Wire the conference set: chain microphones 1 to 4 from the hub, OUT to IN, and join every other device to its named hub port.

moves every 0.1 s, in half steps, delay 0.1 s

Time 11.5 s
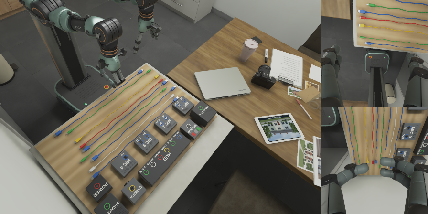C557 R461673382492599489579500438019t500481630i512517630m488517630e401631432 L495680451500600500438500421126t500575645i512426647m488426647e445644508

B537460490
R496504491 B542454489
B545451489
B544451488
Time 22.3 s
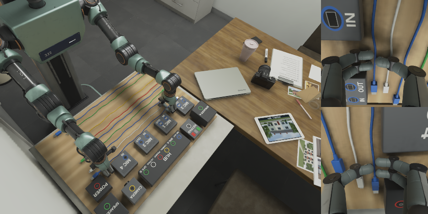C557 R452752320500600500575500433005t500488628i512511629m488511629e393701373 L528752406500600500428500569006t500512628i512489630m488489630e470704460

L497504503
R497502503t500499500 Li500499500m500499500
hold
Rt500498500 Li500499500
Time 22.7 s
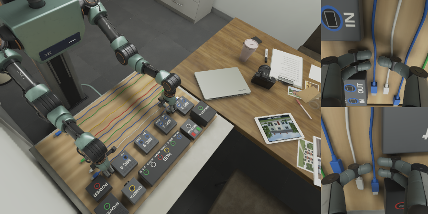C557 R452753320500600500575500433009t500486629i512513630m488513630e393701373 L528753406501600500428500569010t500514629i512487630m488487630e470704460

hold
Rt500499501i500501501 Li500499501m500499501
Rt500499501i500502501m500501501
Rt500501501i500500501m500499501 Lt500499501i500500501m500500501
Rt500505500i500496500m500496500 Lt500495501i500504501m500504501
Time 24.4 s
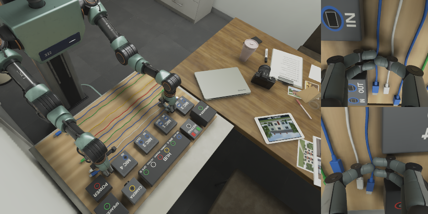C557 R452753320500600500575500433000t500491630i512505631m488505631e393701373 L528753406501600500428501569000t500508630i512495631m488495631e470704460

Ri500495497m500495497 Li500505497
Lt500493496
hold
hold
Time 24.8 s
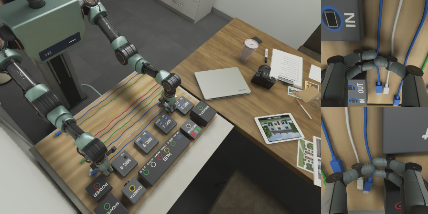C557 R452753320500600500575500433000t500492630i512504631m488504630e393701373 L528753406501600500428500569000t500508630i512495631m488495631e470704460

hold
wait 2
R497498503 L497500503
R497494503 L497496503
R499488501 L499488501
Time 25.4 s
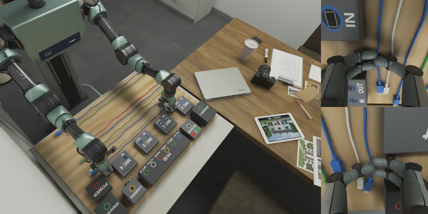C557 R452753320500600500575500433000t500492630i512504631m488504630e393701373 L528753406500600500428500569000t500508630i512495631m488495631e470704460

R499478501 L499478501
R497466503 L497466503
R497458503 L498458504
R497446503500498500500 L498446504500502500500
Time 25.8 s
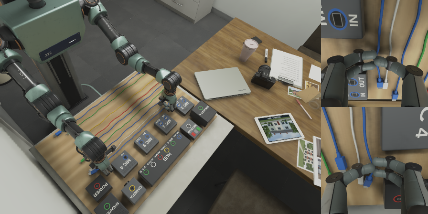C557 R452748320500600500575500433000t500492630i512504631m488504630e393701373 L528748406500600500428500569000t500508630i512495631m488495631e470703460

R497436506500496500500 L498436504500504500500
R495434510500490500500 L495434507495510494500
R494436514500484500500 L494436511485516484500
R495444515493482493500 L491448514481518479500
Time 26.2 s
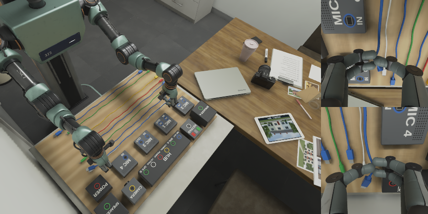C557 R452736321500600500578500437000t500492630i512504631m488504630e394699372 L528736406503600497431504572000t500508630i512495631m488496631e471701459

R494460517484484482500 L489462515484516479500
R491474517477486475500 L491472514485514481500
R491476517474488472500 L491474514485512481500
R491472522477488475500 L491472517487514480500
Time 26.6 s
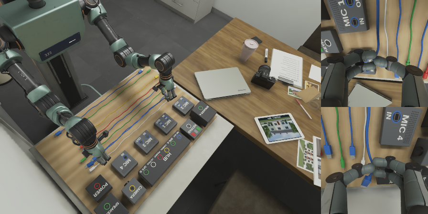C557 R451728323513598488583482447000t500492630i512504631m488504631e391707376 L526728408517597484441523578000t500508630i512495631m488496631e466711463

R489468529480486478500 L488470522488516478500
R490472531482486484500 L488472525491514481500
R490478528486490488500 L488478522492510486500
R494488517493496493500 L492488512
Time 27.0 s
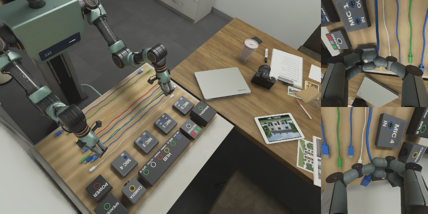C557 R450723328529593477583464459000t500492630i512504631m488504631e387718382 L524723412528593475453536581000t500507630i512495631m488496631e463719468

L497496503500502497500
hold
L497498500500500500500
hold
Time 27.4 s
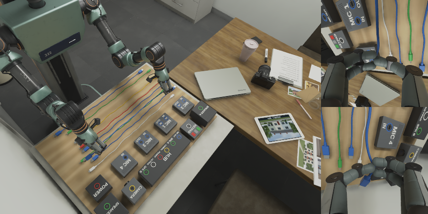C557 R449722330531592476583461460000t500492630i512504631m488504631e386720385 L524722413530592473455538581000t500507630i512495631m488496631e462720469

hold
hold
hold
L500498500
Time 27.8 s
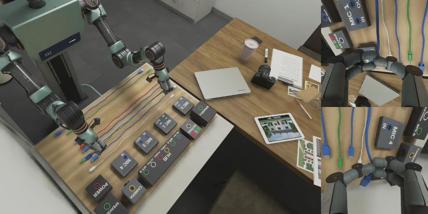C557 R449722330531592476583461460000t500492630i512504631m488504631e386720384 L524722413530592473455538581000t500507630i512495631m488496631e462720469

R499498499 L500498500
L500498500
hold
hold
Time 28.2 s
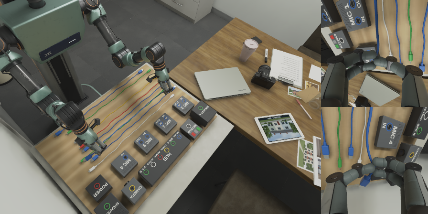C557 R449722329531592476583461460000t500492630i512504631m488504631e386720384 L524722413530592473455538581000t500507630i512495631m488496631e462720469

hold
B497501500
B487503500
B472508500
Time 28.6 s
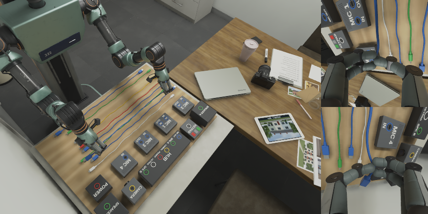C557 R449722330531592476583461460000t500492630i512504631m488504631e386720384 L524722413530592473455538581000t500507630i512495631m488496630e462720469

B457512500
B447515501
R497492508 B442515501
B442516501
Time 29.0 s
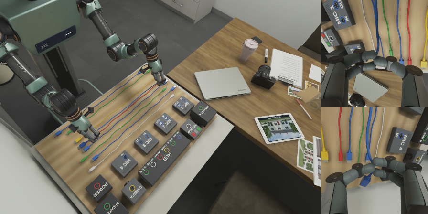C557 R439722346531592476583461460000t500492630i512504631m488504631e377720398 L514722430530592473455538581000t500507630i512495631m488496630e453720482

B450514500
B460511500
B474507500
hold
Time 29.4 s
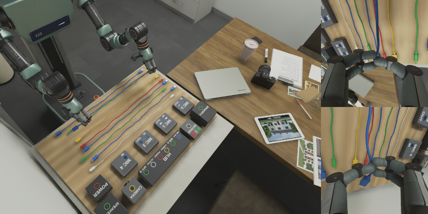C557 R428721364531592475583461460000t500492630i512504631m488504631e366720416 L503722447530592473455538581000t500507630i512495631m488496630e441720501

hold
hold
hold
hold
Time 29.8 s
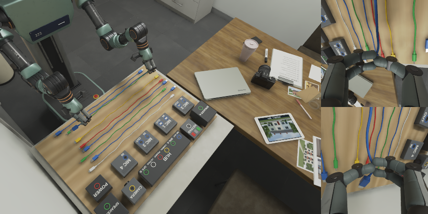C557 R428723363531592476583461460000t500492630i512504631m488504631e364719419 L503723447530592474455538581000t500507630i512495631m488496630e440720504

hold
hold
hold
hold
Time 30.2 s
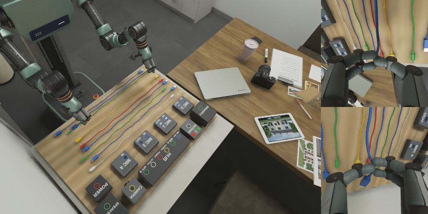C557 R428722364531592476583461460000t500492630i512504631m488504631e364720419 L502722448530592473455538581000t500507630i512495631m488496630e440720504

hold
hold
hold
hold
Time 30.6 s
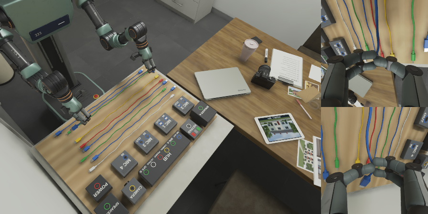C557 R428722364531592476583461460000t500492630i512504631m488504631e364720419 L502722448530592473455538581000t500507630i512495631m488496630e440720504

R494506505501500501500 L494506505501500501500
R488512511503500503500 L488514511
R482520516501498501500 L482522516501500501500
R478526520499496501500 L478526520
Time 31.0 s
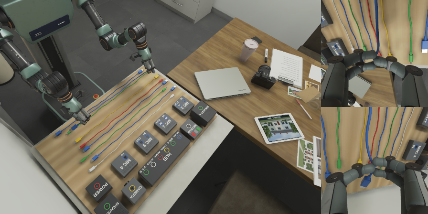C557 R426724365530592477583463460000t500492630i512504631m488504631e364720419 L501724449529592474455537581000t500507630i512495631m488496630e439721504

R476530519500496503500 L476532519503502500500
R478532515500496506500 L479532516504502502500
R481532506501494507500 L484532506505502506500
R485532498502494509500 L485534498507500510500
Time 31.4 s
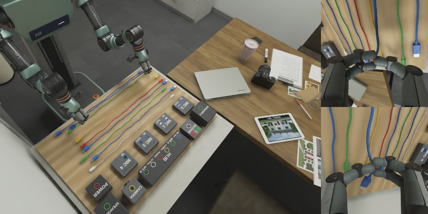C557 R422730368529593477586465462000t500492630i512504631m488504631e360725423 L497731452528593476455535582000t500507630i512495631m488496630e435726507

R482530486505494512500 L484534488508500512500
R478532479504494513500 L480534481508500512500
R476532473505496514500 L478534476508500512500
R476534473506498513500 L478534476509500513500
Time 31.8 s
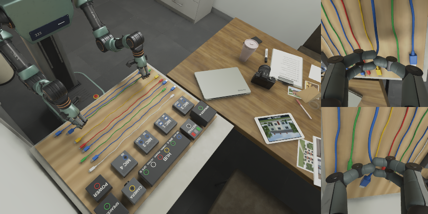C557 R418737366522596481590473465000t500492630i512504631m488504631e357726421 L493739449520596481453527584000t500507630i512495631m488496630e433727506

R476534473509498513500 L480536478512500513500
R478534476509498513500 L481536479512500513500
R482530481509500513500 L485532484512500513500
R488526487511500512500 L488528487512502513500
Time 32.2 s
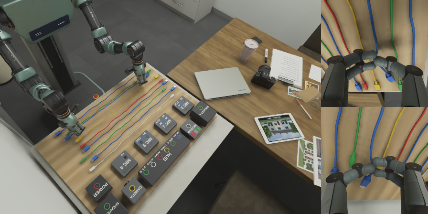C557 R414745360513598487592484465000t500492630i512504631m488504631e355725416 L489746445511599489451515586000t500507630i512495631m488496630e431724501

R493522490516500515500 L492522491515502513500
R496518493519502518500 L495520494516502512500
R497510497513502515500t500503497i500498498m500499498 L497512497511500509500t500497497i500502498m500501498
Rt500497499i500504499m500505499 L499506501504500504500t500503499i500496499m500495500
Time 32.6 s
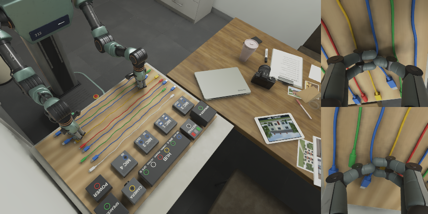C557 R412750358500600499593500463000t500492629i512505631m488504630e358719410 L488752443501600500451500587000t500507630i512495631m488496630e434719496

Rt500494500i500508500m500509500 Lt500507500i500492500m500491501
Rt500493501i500509501m500509501 Lt500507501i500492500m500490501
R499498501
R500498500499500499500i500503500 L500496500499500499500t500502500m500497500
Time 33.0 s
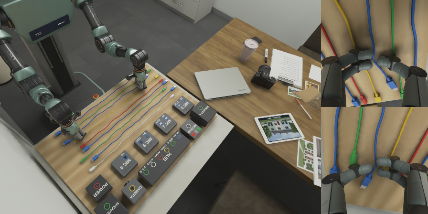C557 R412750358500600499593500463009t500486629i512512631m488512630e358718410 L488752443500600500451500587008t500514630i512488630m488488631e434719496

R499488501491498490500m500501500 L499486501492500494500
R498476504480498481500t500497500i500503500m500503500 L498474504484498488500t500503500i500497500m500497500
R501466507480502481500 L502466509482496484500t500507500i500493500m500493500
R512462508488506487500i500502500 L511462515485492484500
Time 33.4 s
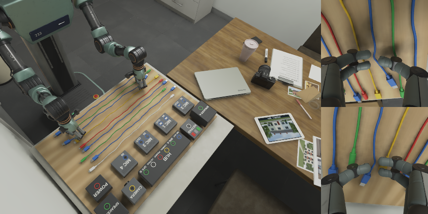C557 R412747358508599491593489464014t500484630i512515631m488515631e355722412 L488749443506600493450509586014t500516629i512485630m488485631e432721498

R532464506498512491500 L530466524492488485500
R549470507506518497500 L547470533498484489500
R558478507514522509500 L553476538502482493500
R559486508519522518500 L552484539504482496500
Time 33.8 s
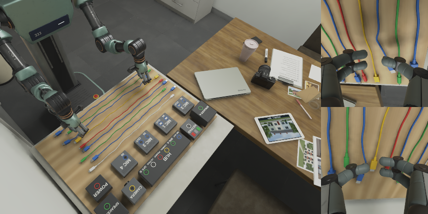C557 R420741359511599490588485455017t500483630i512516631m488516631e359720414 L495742448516598489444518581025t500521629i512480631m488480631e433723501

R556490508519520518500 L553490538507482496500
R556494511512520510500 L556494541510480499500
R553500511504522504500 L553498538513480505500
R542506510500518500500 L541504530512482508500
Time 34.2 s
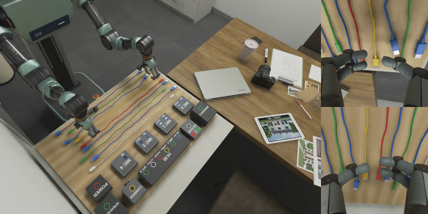C557 R432740361500600500581500442017t500483630i512516631m488516631e372704410 L506741456518598497434514573025t500522629i512480631m488479631e441720505

R529508506499514499500 L530506521512484508500
R515510502499510499500 L516508512512488508500
R504508502500506500500 L507506505508494506500
hold
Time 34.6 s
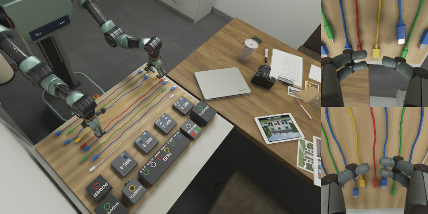C557 R437742362500600500575500434017t500483630i512516631m488516631e376698411 L512743460512599508426503567025t500522629i512480631m488479631e448713504

R499498501
L497498503500500500500
hold
R494502500t500502500i500499500m500499500
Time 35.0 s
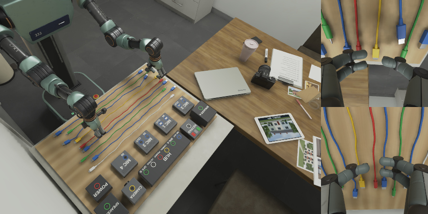C557 R438742362500600500575500434017t500483630i512516631m488516631e376698411 L512743460511599508426502567025t500522629i512480631m488479631e448712504

R489508494500498497500t500504499i500498499m500497499
R486518491t500501500i500499500m500499500
R489532494t500502499i500498499m500498499
R496540501t500501500i500498500m500499500
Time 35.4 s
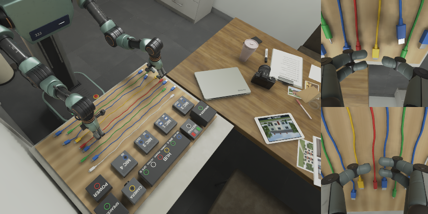C557 R436746361501600500576499434013t500485629i512515630m488515630e374700410 L512743460511599508426502567025t500522629i512480631m488479631e448712504

R498536504i500499500
R500520503t500503499i500498499m500497499
R499512501t500500501i500500501m500499500
R499508501t500499501
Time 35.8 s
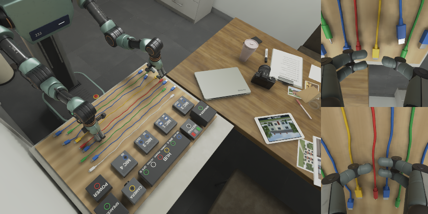C557 R436752361501600500576500435009t500487629i512513630m488513630e374701411 L512743460511599508426502567025t500522629i512480631m488479631e448712504

R499504501i500500501
R497502503t500499500
Rm500501501
hold
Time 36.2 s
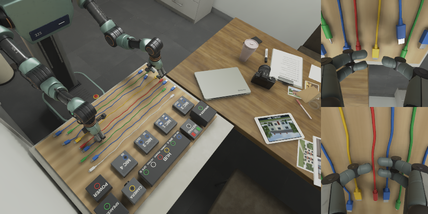C557 R436753361501600500576499435010t500486629i512513631m488513630e374701411 L512743460511599508426502567025t500522629i512480631m488479631e448712504

hold
Rt500505500i500495500m500495500
hold
Ri500495500m500495500
Rt500504500i500495500m500495500
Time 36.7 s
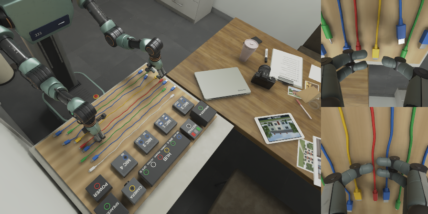C557 R436753361501600500576499435003t500490629i512510631m488510631e374701411 L512743460511599508426502567025t500522629i512480631m488479631e448712504

Ri500495500m500495500
Rt500504500i500494500m500495500
Rt500504500i500494500m500494500
Rt500505499i500494499m500494499
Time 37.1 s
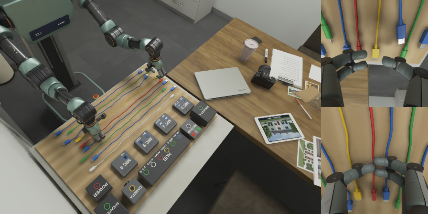C557 R437752361501600500576499435000t500492630i512507632m488507632e374701411 L512743460511599508426502567025t500522629i512480631m488479631e448712504

R494504503t500501498i500497498m500498498
Rt500504497i500495497m500496497
Rt500506495i500493496m500494496
Rt500508495i500493496
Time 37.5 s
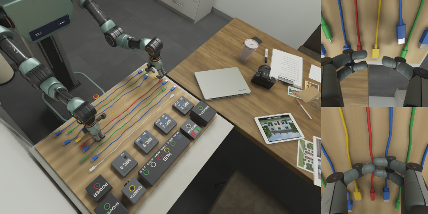C557 R437752361501600500576499435000t500493630i512506632m488505631e374701411 L512743460511599508426502567025t500522629i512480631m488479631e448712504

hold
Rt500507496
hold
hold
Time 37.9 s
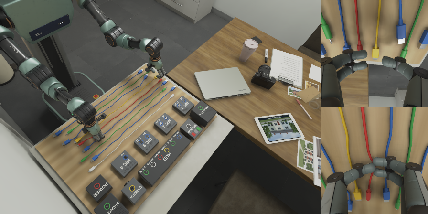C557 R436752361501600500576499435000t500493630i512505631m488505631e374701411 L512743460511599508426502567025t500522629i512480631m488479631e448712504

hold
hold
R496500501500498500500
R496496501500492500500
R496490504500484500500
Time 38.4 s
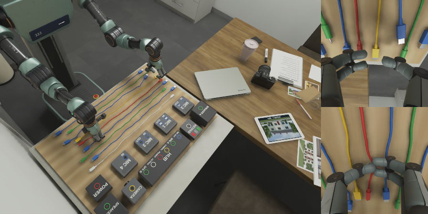C557 R436752361501600500576499435000t500493630i512505631m488505631e374701411 L512743460511599508426502567025t500522629i512480631m488479631e448712504

R497482503500476500500
R497480500500470500500
R492486494500468500500
R486496488500470500500
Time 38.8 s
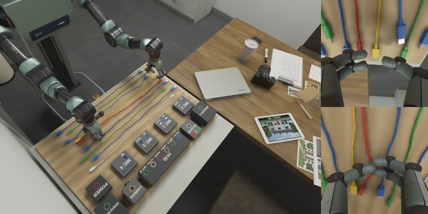C557 R436750360501600500587499450000t500493630i512505631m488505631e374701411 L512743460511599508426502567025t500522629i512480631m488479631e448712504

R482498481500478500500
R480498475500486500500
R479496474
R480496475
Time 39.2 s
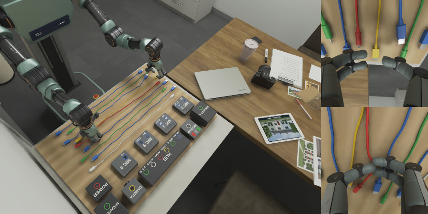C557 R432750355501600500593499463000t500493630i512505631m488505631e372700407 L512743460511599508426502567025t500522629i512480631m488479631e448712504

R481498479
R485500484
R492502494
R497502500t500506496i500495497m500495497
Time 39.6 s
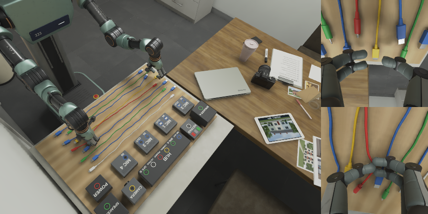C557 R430750352501600500593499462000t500493630i512505631m488505631e371699405 L512743460511599508426502567025t500522629i512480631m488479631e448712504

R497504503t500501497i500500498m500500498
Rt500495499i500506499m500506499
Rt500492500i500509500m500508500
Rt500492501i500509501m500509501
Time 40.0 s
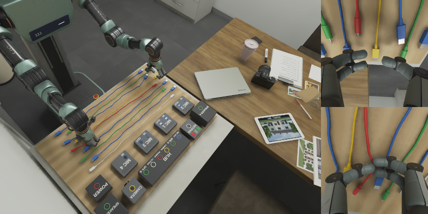C557 R430751352501600500593499462000t500491629i512507630m488507630e371699405 L512743460511599508426502567025t500522629i512480631m488479631e448712504

Rt500496501i500505501m500505501
R497492503t500499500m500502500
R497482503
R494470503497504500500t500495500i500505500m500506500
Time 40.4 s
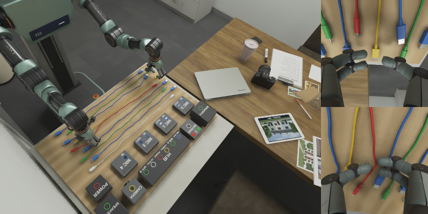C557 R430750352501600500593499462011t500485630i512514631m488513631e371699405 L512743460511599508426502567025t500522629i512480631m488479631e448712504

R486462505494512503500
R473466509491522502500t500495500
R460474512490528504500m500502500
R453484513489530502500t500499500
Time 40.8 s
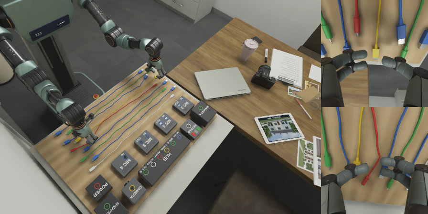C557 R427744352500600496588498453021t500480629i512518631m488519631e370703407 L512743460511599508426502567025t500522629i512480631m488479631e448712504

R453492513489532502500
R463500512490528504500
R477504507493520504500
R488504505496512501500
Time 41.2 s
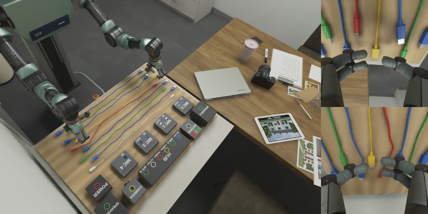C557 R418743355496599488577496436022t500480629i512519631m488519631e365712411 L512743460511599508426502567025t500522629i512480631m488479631e448712504

R494502503499506501500
hold
hold
R500518497509500498500m500499500 L500522503495500507500
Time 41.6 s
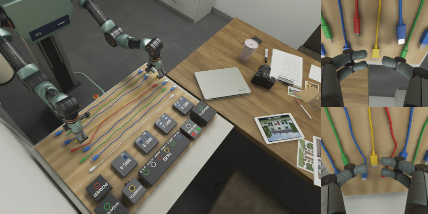C557 R417744355495599488574496433022t500480630i512519631m488519631e365714412 L512743460511599508426502567025t500522629i512480631m488479631e448712504

R500540494516500496500 L500542506491500514500
R499544496514500498500 L501538507494500511500
R499530499 L500514503
R501514499 L497506500
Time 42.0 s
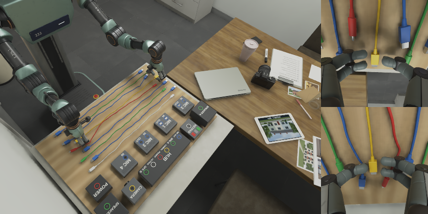C557 R418750354496600496574500433021t500480630i512519631m488518631e364713409 L512750461504600505426500567025t500522629i512480631m488479631e450713506

R503506497i500499500 L497512503t500497500i500503500m500503500
R504502496t500503499i500497499m500498499 L499514501t500496499i500503499m500503499
R504504496t500506498i500495498m500496498 L499510501t500496500i500503500m500503500
R503502497t500509496i500493497m500493497 L499506501t500496500i500505500m500505500
